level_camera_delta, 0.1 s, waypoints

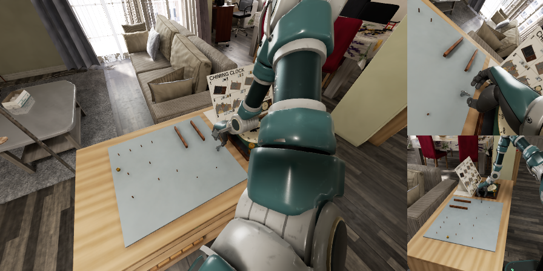R 76 556 479, 1 100 -1, -48 1 88, 30, tips 15 24 124, 23 69 125, 6 69 125, -10 40 66, -21 39 60. Base. Head -49 47. Camera 640, 0 73 68, 100 0 0

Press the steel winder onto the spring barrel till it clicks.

R500510500500500500490t500506500i500496500m500495500r500500500l500500500 B500500500 E501500
